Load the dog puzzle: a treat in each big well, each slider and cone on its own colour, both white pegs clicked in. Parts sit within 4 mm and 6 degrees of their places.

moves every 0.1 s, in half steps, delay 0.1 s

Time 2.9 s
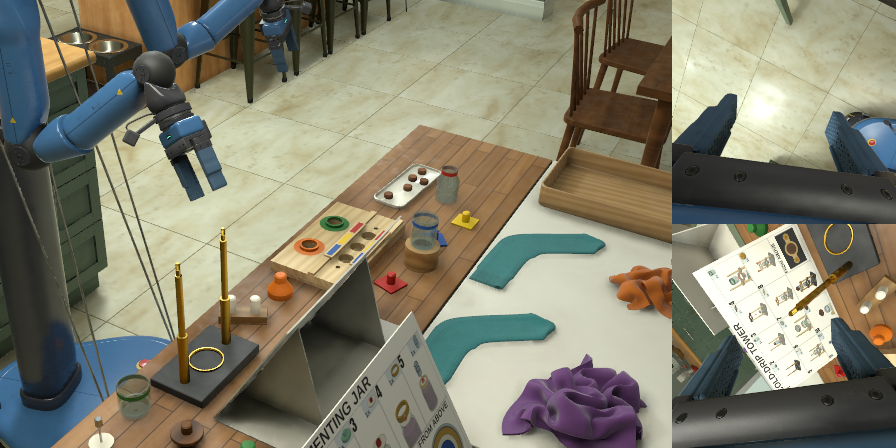C531 R452693590544580458459559570094e362692628 L479715812527595516478522405094e408688751

R500498500544580458500
R500498500544580460500
R500500500544580460500
R500500500544580458500
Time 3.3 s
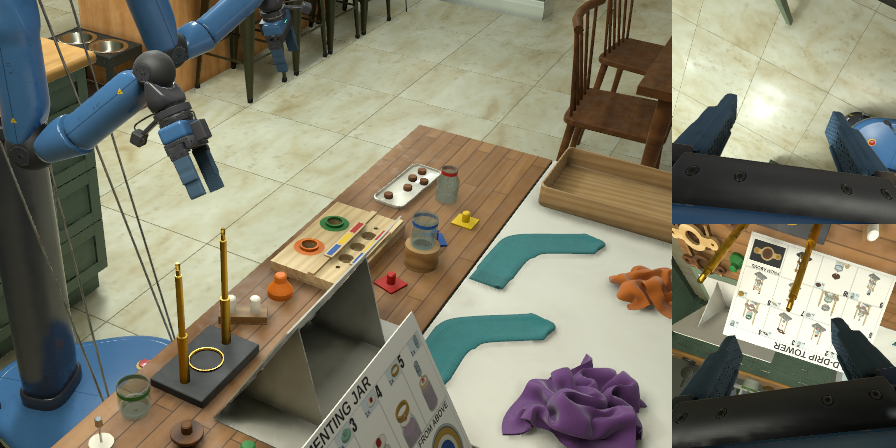C531 R452693590543580458528532590094e363692628 L479715812527595516478522405094e408688751

R500500500544580458500
R498500500544582458500
R498500500544580458500
R500498500544580458500
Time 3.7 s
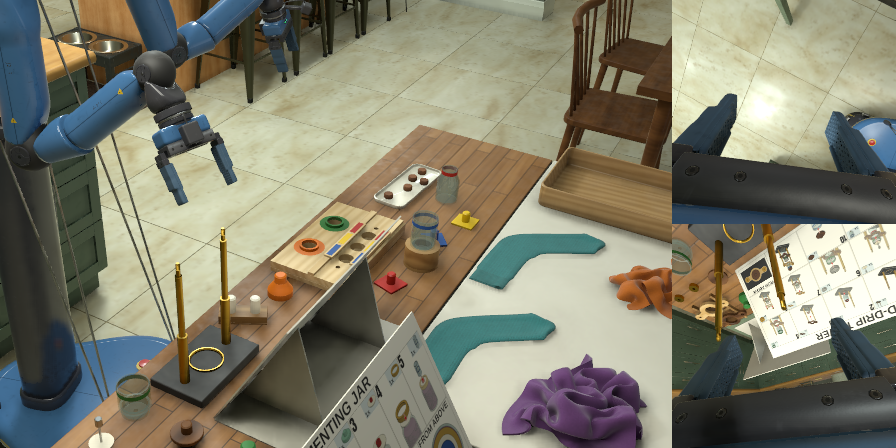C531 R452693590543580458580487558094e363692628 L479715812527595516478522405094e408688751

R500498500544580458500
R500500500542580458500
R500500500542580458500
R500500500544580458500
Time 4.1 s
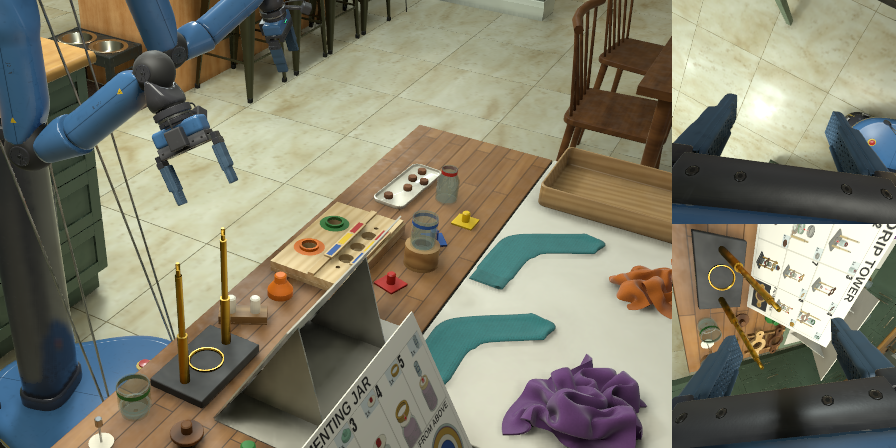C531 R452693590543580458586449492094e363692628 L479715812527595516478522405094e408688751

R500500500544580458500
R500500500544580458500
R500500500544580458500
R500498500544580458500
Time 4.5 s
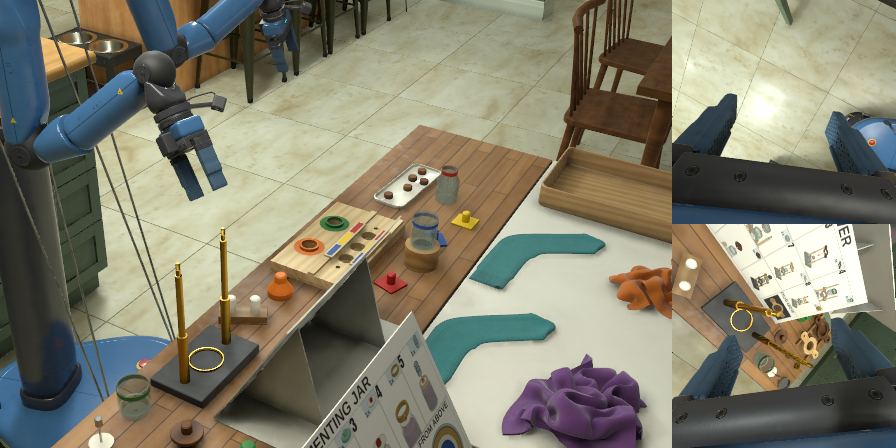C531 R452693590543580458542441431094e363692628 L479715812527595516478522405094e408688751

R500498500540574460500
R498500500525546477500
hold
R500500500502502498500
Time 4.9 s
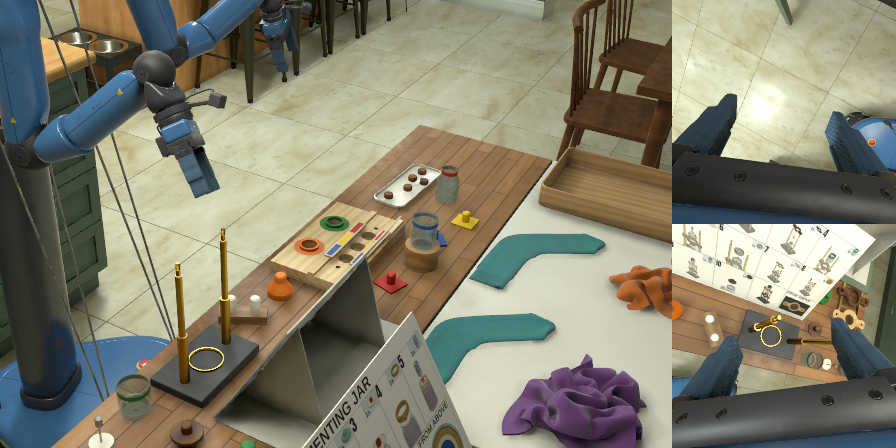C531 R452693591543580458494456410094e363692628 L479715812527595516478522405094e408688751

hold
hold
R494496492502502498500 L503506482496500496460
R489492483508504496500 L506512460492500490460
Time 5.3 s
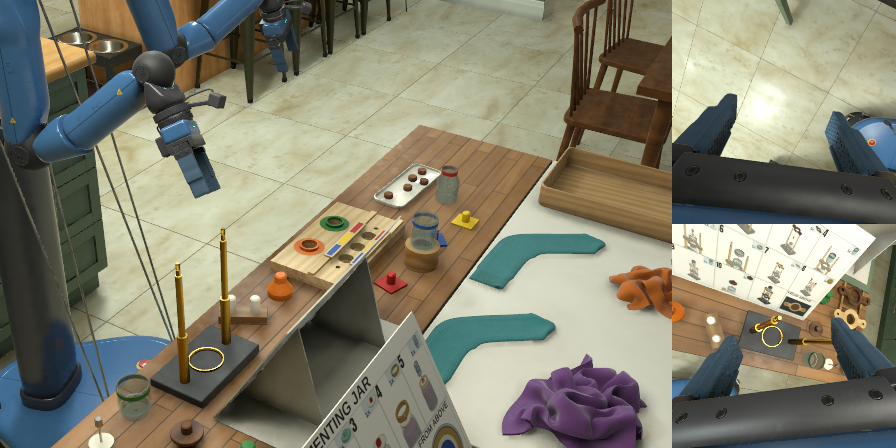C531 R452693590544580459493457410094e362692628 L479715811528595515478522405094e408688751

R480490469514508491500 L509520435487502483460
R474486457517512489500 L512526415483502477500
R470484451521512487500 L513528401479502475460
R469482449523512485500 L515528397479502475467
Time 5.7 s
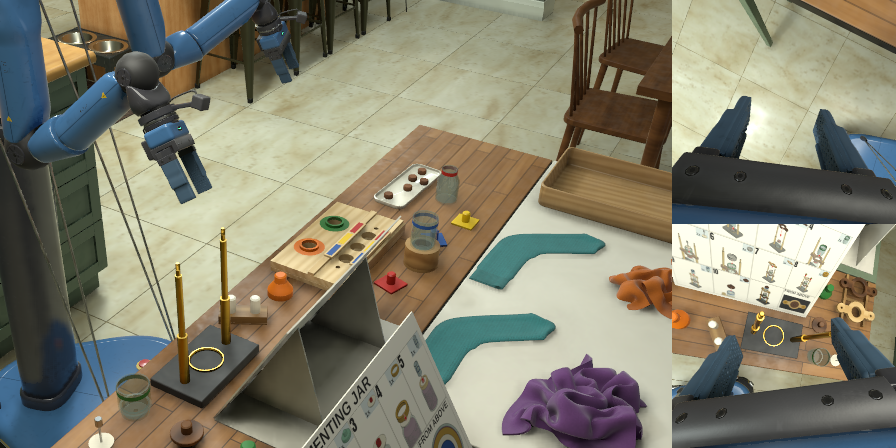C531 R447690583547581465484468406094e362692629 L481721796541591504480514403060e401690744

R467482450523514485500 L515530401479502475500
R470484451523514487500 L514528411481502477500
R472484453521514487500 L509520433485502483500
R474484457519512487500 L506512458489502489500
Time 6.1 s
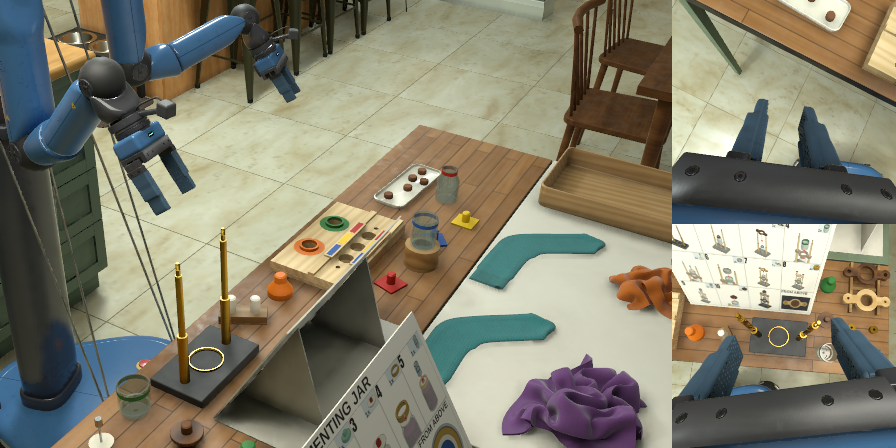C531 R440687572553581475472489405094e365692628 L484727775556583491480503402034e390692734

R480488469514508491500 L503506478494500492500
R489492481508506496500
R494496492504504498500 L500500500500500500500
hold
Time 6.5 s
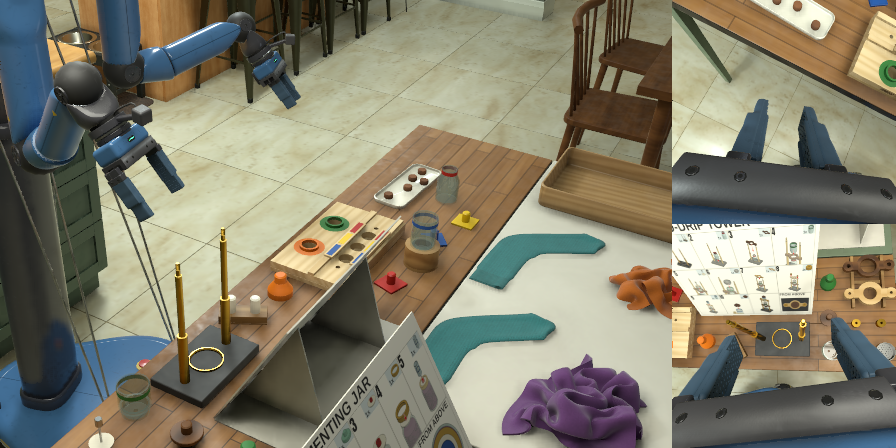C531 R437684565557580479466500406094e368692624 L485728771559580488480500402034e386692731

hold
hold
B501501499
B505505492
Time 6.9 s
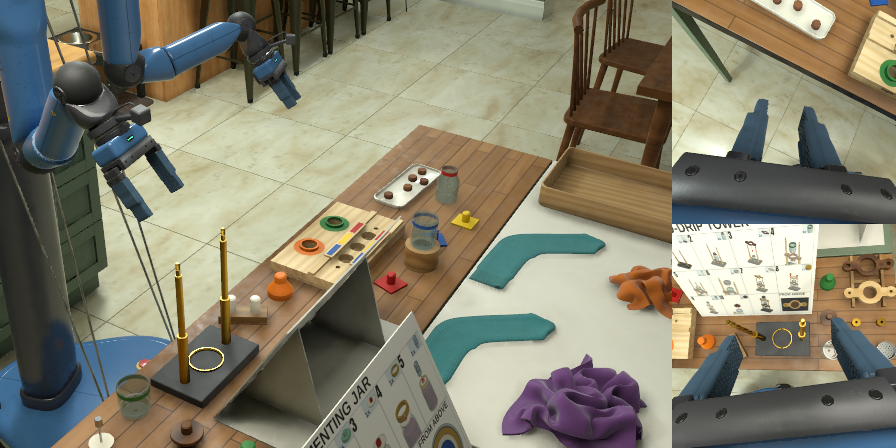C531 R436684566557580479466500406094e368692624 L485728771559580488480500402034e386692731

B513513479
B522522465
B529529454
B533532448
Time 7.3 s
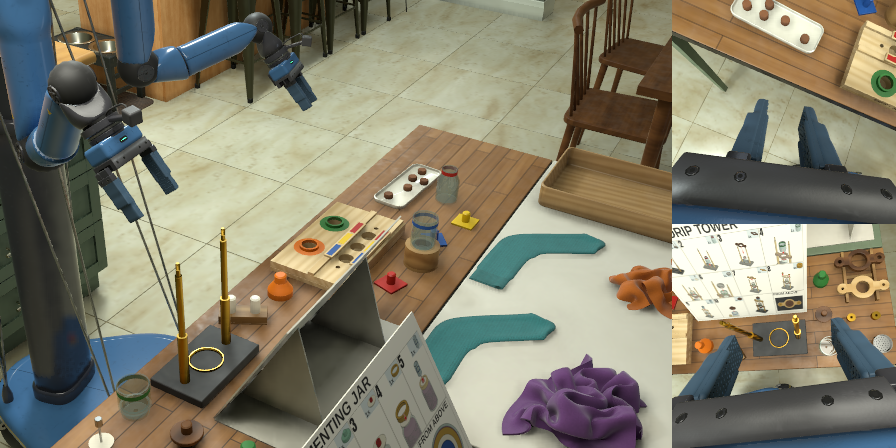C531 R434684564555579475458500409094e370692628 L498727765558579483472500404034e395692733

B534533446
B532531449
B527526456
L493494496 B520519467
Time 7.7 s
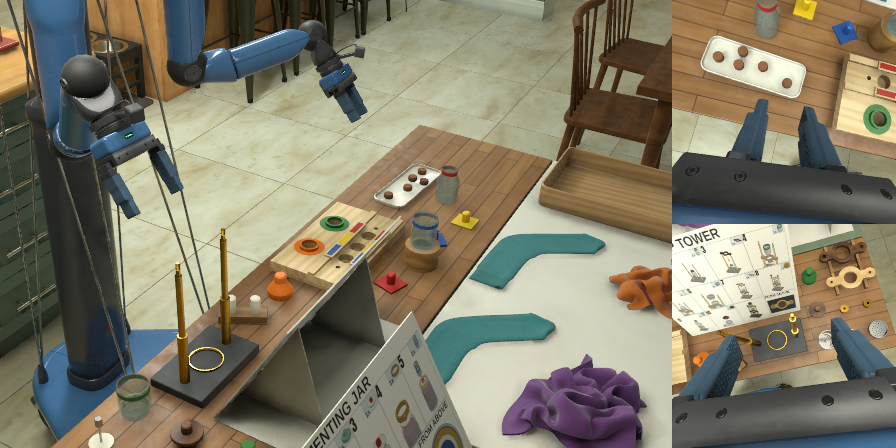C531 R434684565549580465443499418094e381692638 L532729751554580473456500410034e426692737

B511511481
R493500498
hold
hold
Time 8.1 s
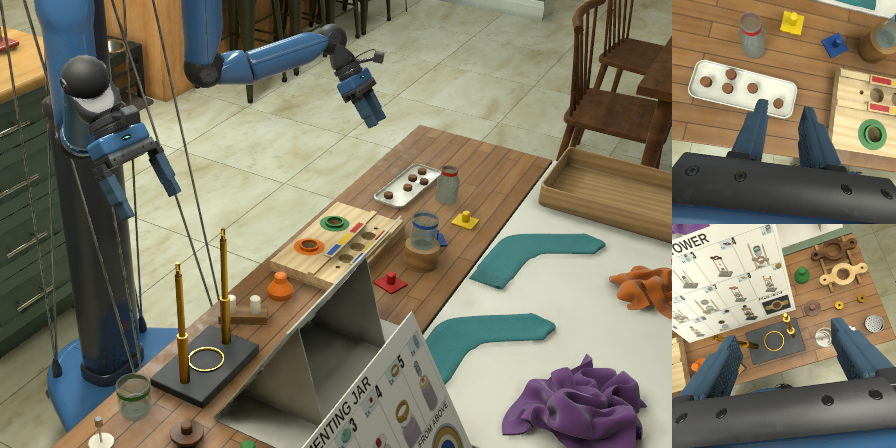C531 R432685564548580464440500420094e382692640 L537728747553580471453500412034e431692737

hold
hold
hold
R502504499 L502504499
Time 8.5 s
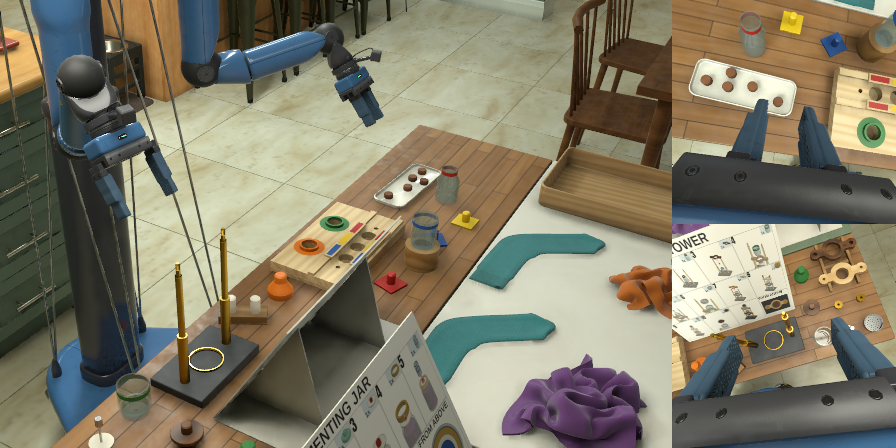C531 R432684564548580464440500420094e382692640 L536728747553580471453500412034e431692737

R498512501e500512500 L498512501e500512500
R496526501e501528497 L496526501e500530500
R498538501e500540500 L497538499e500540500
R500548500e498542505 L500548500e500542500
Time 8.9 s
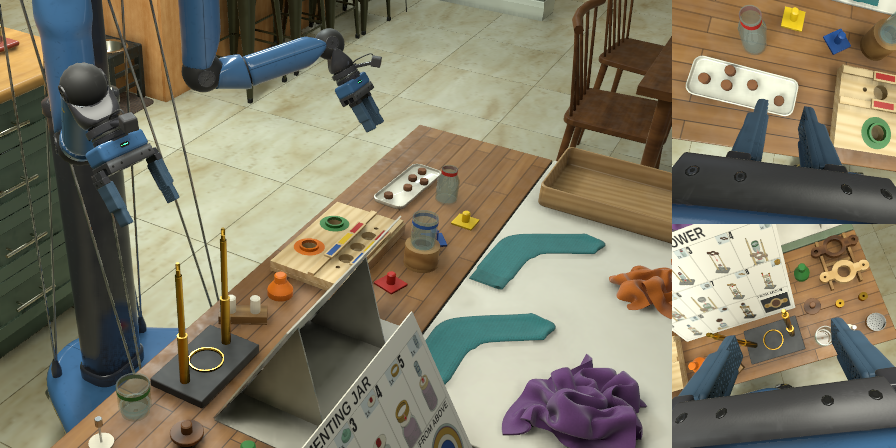C531 R432689564548580464440500420094e382695640 L536733747553580471453500412034e431695737

R502552499e496542508 L502552499e500542500
R502544499e499540503 L502544499e500540500
R500536500e499540498 L500538500e500540500
R498538501e500540500 L498538501e500540500
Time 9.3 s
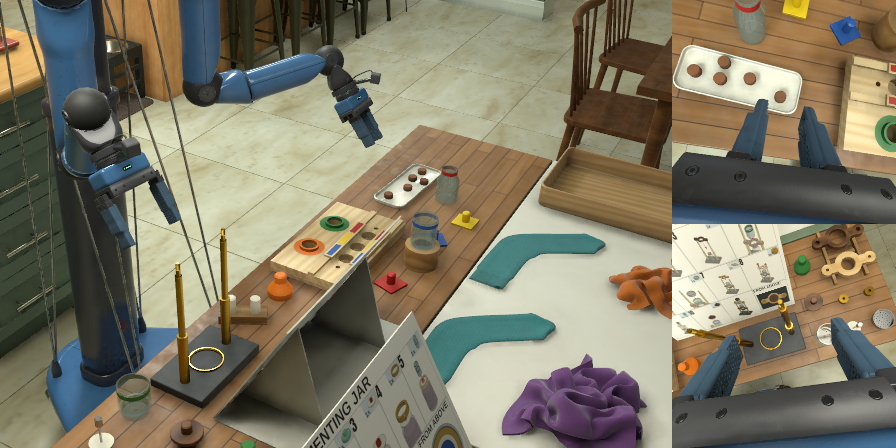C531 R432700564548580464440500420094e382704641 L537743747553580471453500412034e430704737

R500540500e500540500 L498540501e500540500
R500538500e501540497 L500538500e500540500
R500538500e499540498 L500538500e500540500
R500536500e501540497 L502534499e500540500
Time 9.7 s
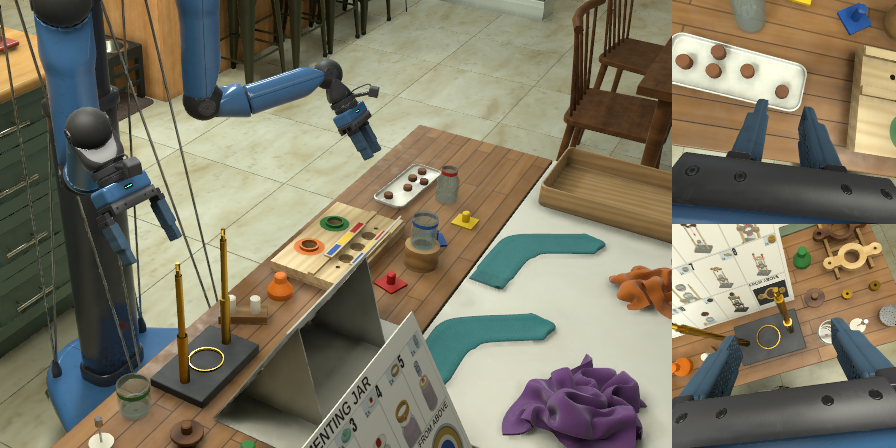C531 R432709564548580464440500420094e382713641 L536752747553580471453500412034e430713737

R500526500e504538488 L500526500e503538501
hold
hold
hold
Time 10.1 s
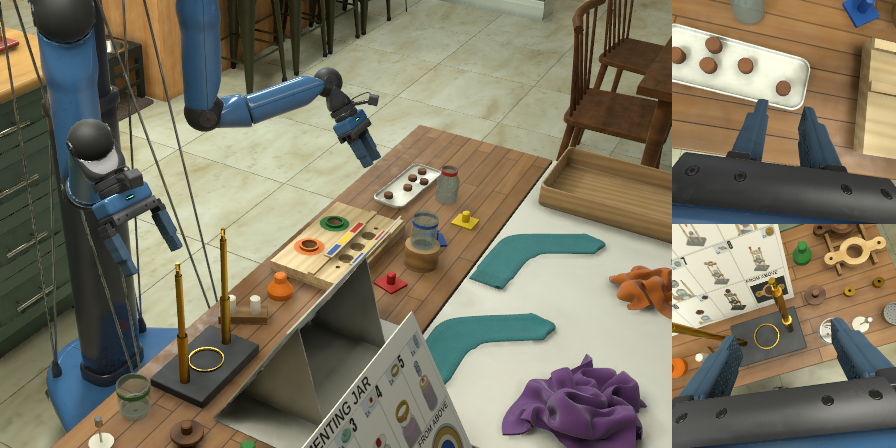C531 R432713564548580464440500420094e383721640 L536757747553580471453500412034e431721737

hold
hold
L509510495
L521522488
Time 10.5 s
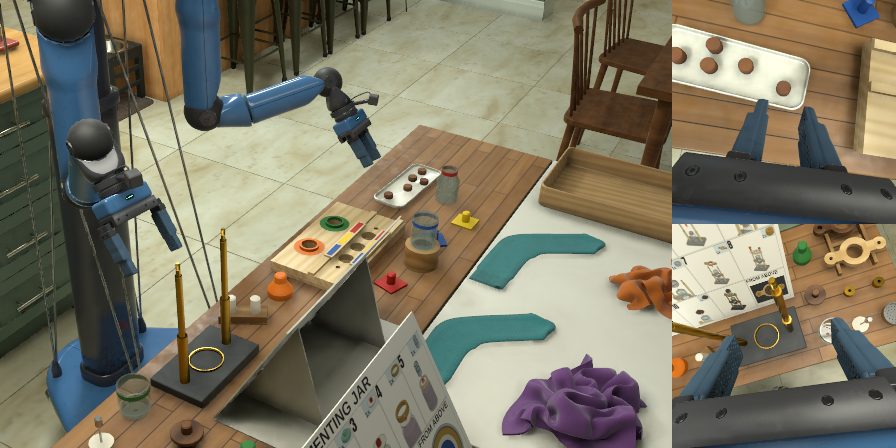C531 R432713564548580464440500420094e382720640 L537757746553580471453500412034e431720737

L534536482
L543548477
L545550478
L541548479
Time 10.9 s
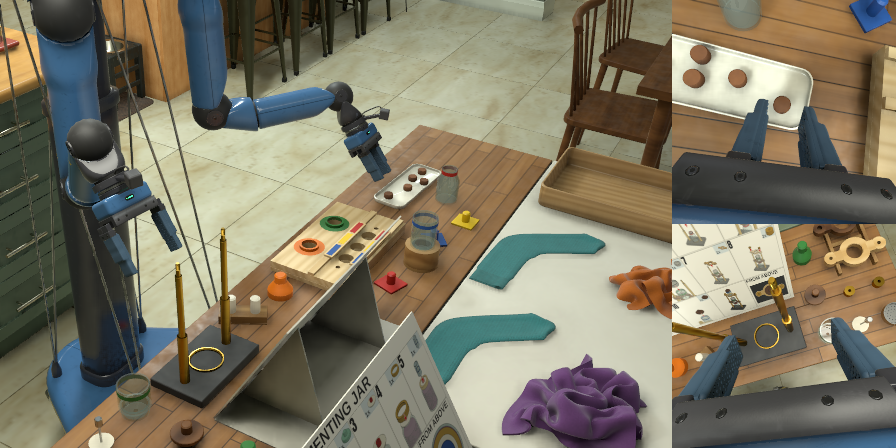C531 R432713564548580464440500420094e382720640 L545766742553580471453500412034e435720738

L528538484
L514526491
L505514496
L502506499500500500486
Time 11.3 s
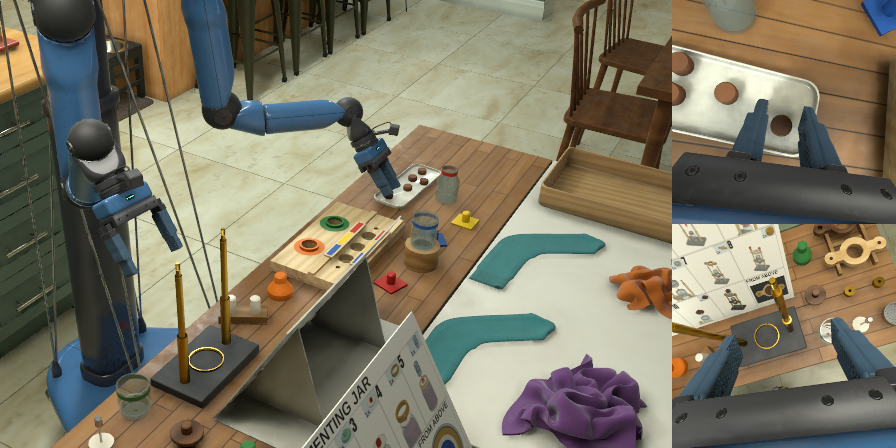C531 R432713564548580464440500420094e382720640 L550774739553580471453500412034e441720739

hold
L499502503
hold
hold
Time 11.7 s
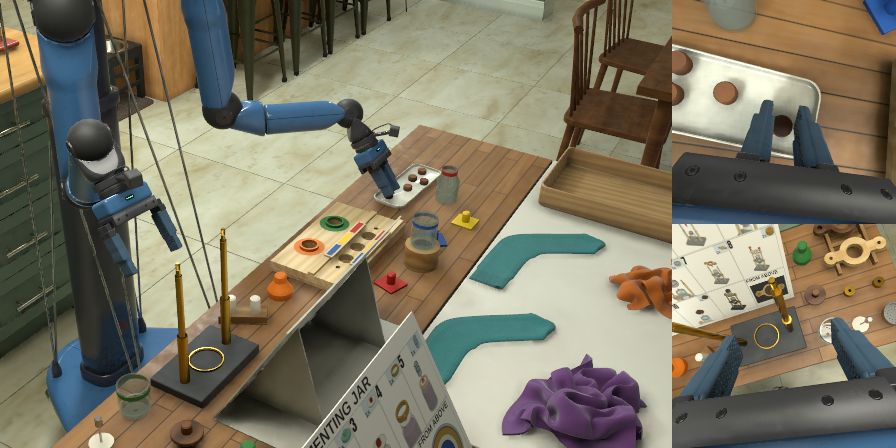C531 R432713564548580464440500420094e382720640 L550774739553580471453500412023e441720740

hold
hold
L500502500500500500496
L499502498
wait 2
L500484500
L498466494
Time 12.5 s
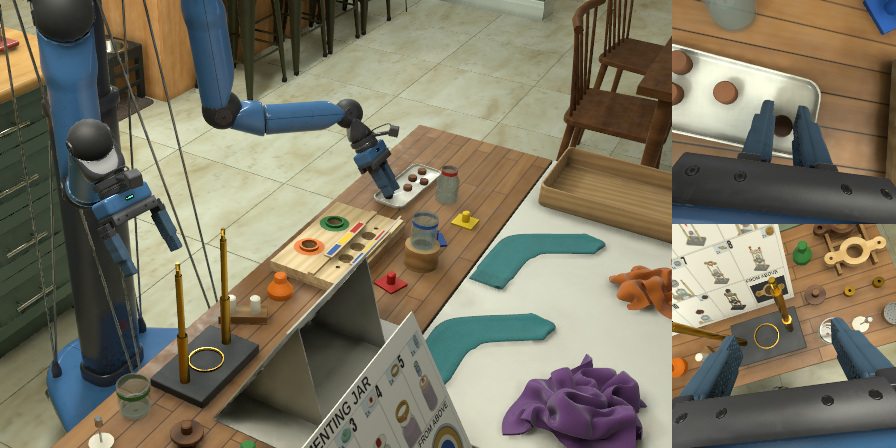C531 R432713564548580464440500420094e382720640 L550773739553580471453500412023e441720739

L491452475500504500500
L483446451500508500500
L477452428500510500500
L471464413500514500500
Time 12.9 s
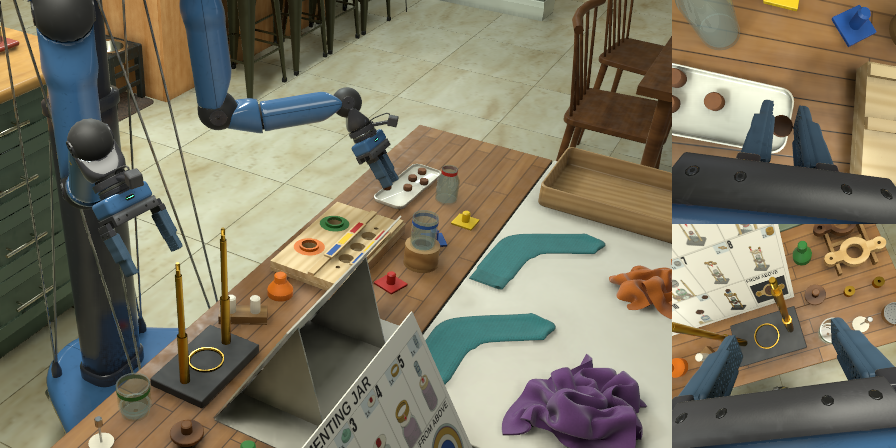C531 R432713564548580464440499420094e382720640 L547763732552580470449500414024e439720739

L469474407498516501500
L469480405497516499500
L468486403497518499500
L467490401498518501500
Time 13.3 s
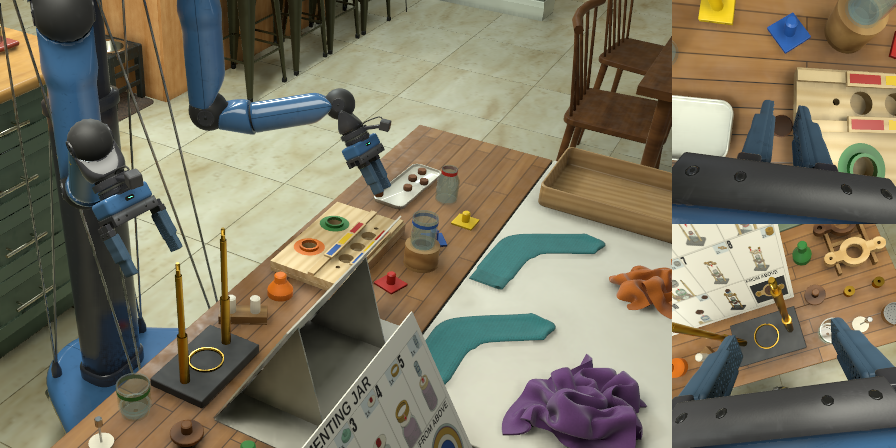C531 R432713564548580464440500420094e382720640 L540758711548580464440500420023e433720738

L469492401500518500500
L469492401500518500500
L469494401498518501500
L469496401497518499500
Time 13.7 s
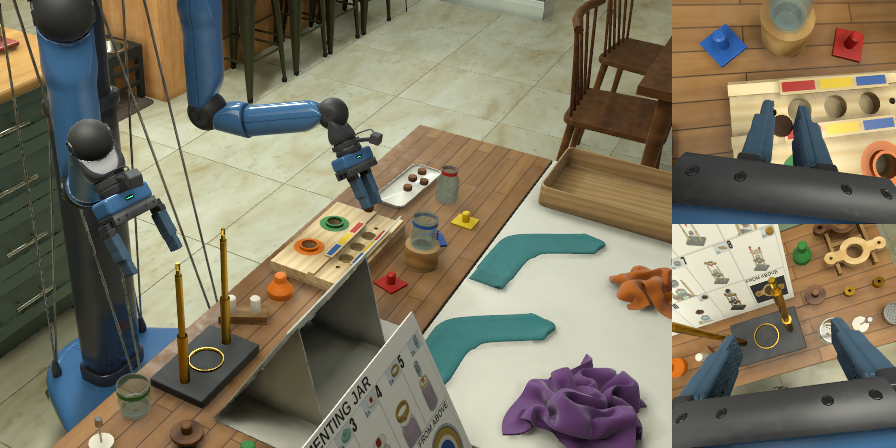C531 R432713564548580464440500420094e382720640 L533756689543580458429501429023e433720738

L468502403497520499500
L465510406498520501500
L465518413498518501500
L467524425500516500500
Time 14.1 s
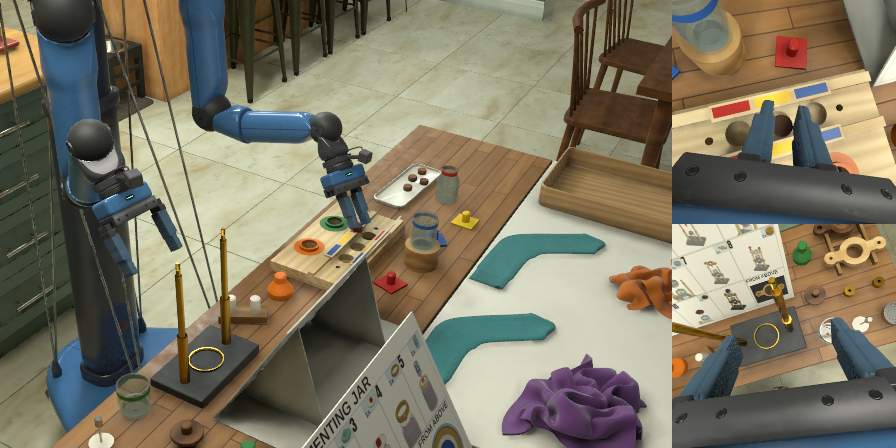C531 R432713564548580464440500420094e382720640 L526757667537580452420500440023e436720736

L473522446500512500500
L482516466500508500500
L492508484
hold
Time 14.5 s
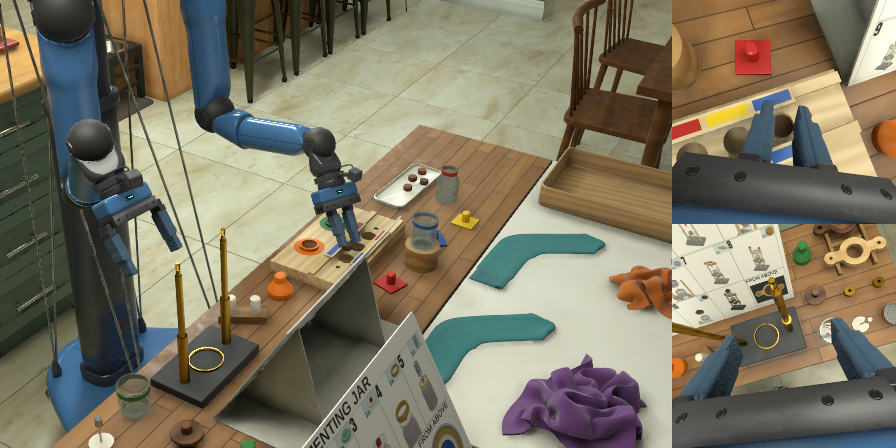C531 R432713564548580464440500420094e382720640 L520762656533580449416501446023e438720734

L500500500
hold
L500502500
L500510500
L500518500
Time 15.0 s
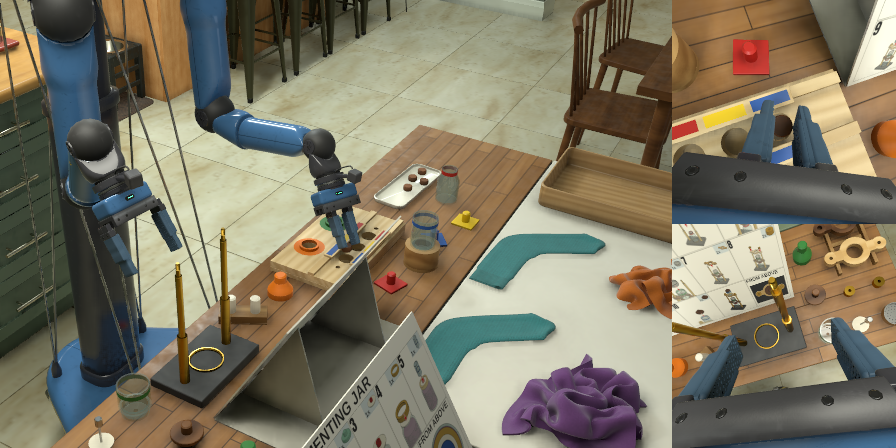C531 R432713564548580464440500420094e382720640 L520763656533580449416501446023e438720734

L501524502
L501526502501500502510
L500522500501500502508
L500514500
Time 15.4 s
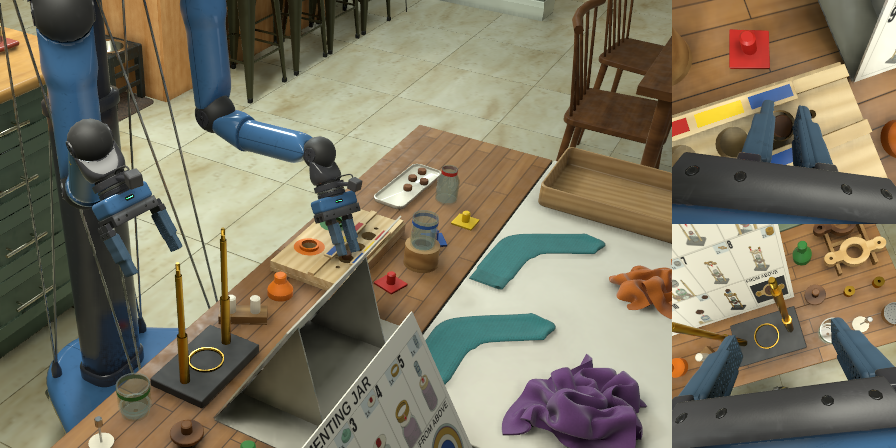C531 R432713564548580464440500420094e382720640 L521768656532580449416500446023e438720734

hold
hold
hold
hold
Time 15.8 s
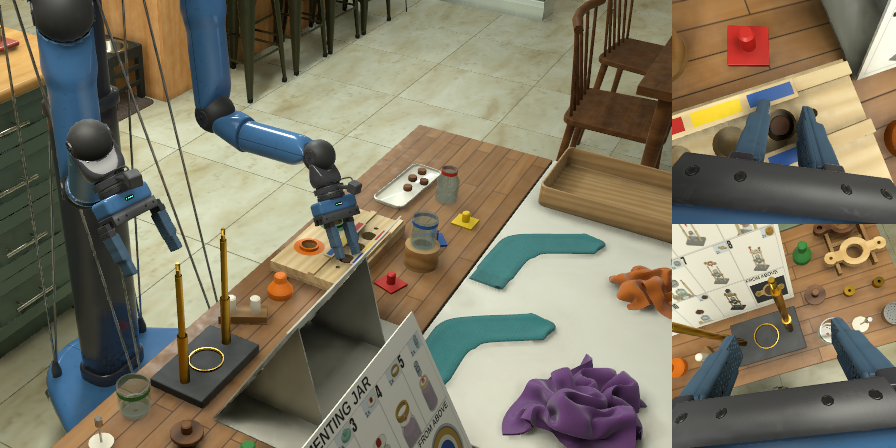C531 R432713564548580464440500420094e382720640 L520769656532580449416500446031e438720734

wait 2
L494484508
L490468519
L487452536500498500500
L490442555500496500500
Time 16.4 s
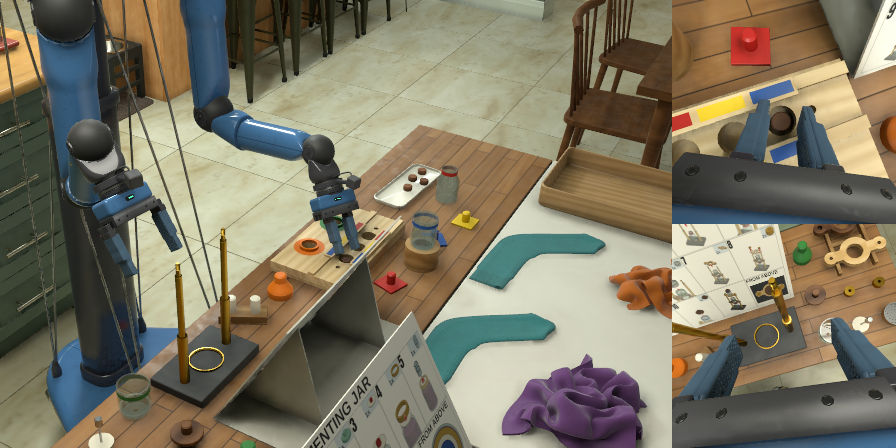C531 R432713564548580464440500420094e382720640 L519765658532580449416500446031e436720736

L503456575500492500500
L517476591498486501503
L526486599500484500500
L531492599500484500500
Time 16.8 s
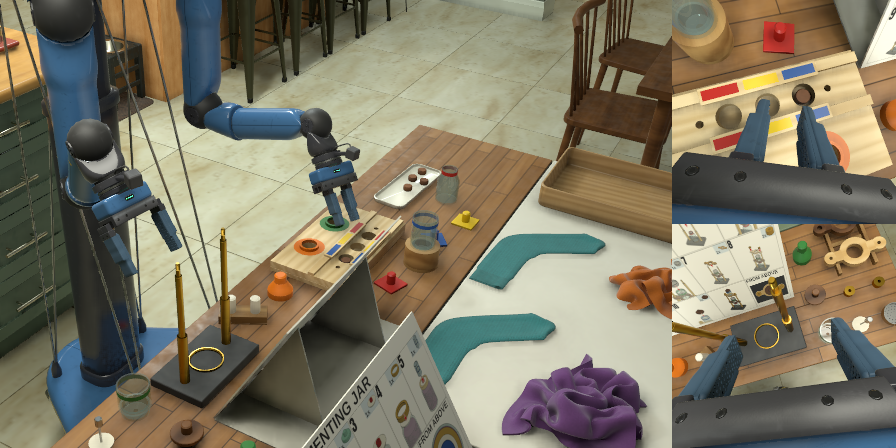C531 R432713564548580464440500420094e382720640 L521755677536580451420499440032e428720740

L535498600500482500500
L537500599502482499500
L537504599502482499500
L538506601500480500500
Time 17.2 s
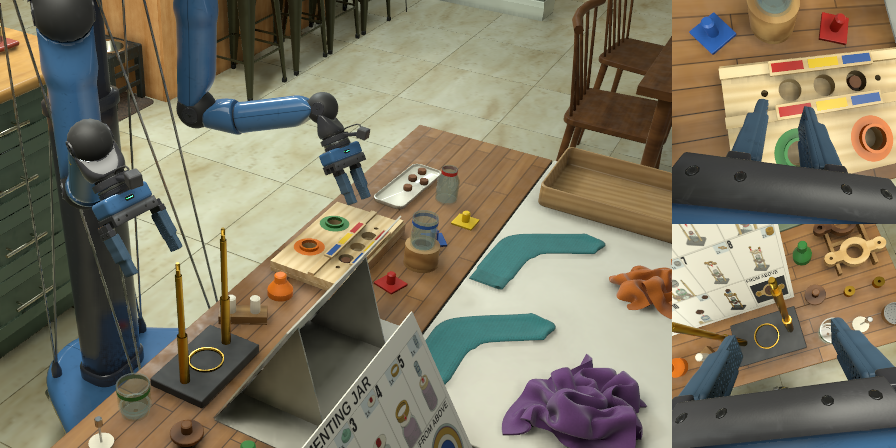C531 R432713564548580464440500420094e382720640 L527755697542580456428499431034e426720739

L540506601500480500500
L540506601502480499500
L540504601502480499500
L540504601502480499500
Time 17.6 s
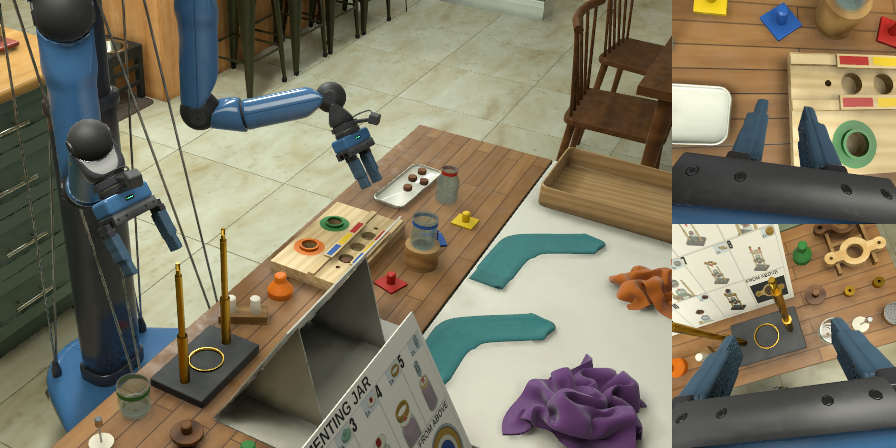C531 R432713564548580464440500420094e382720640 L536756719548579462438499421034e429720738

L540504601502480499500
L538504601500482500500
L536504596500482500500
L532502586502482499500
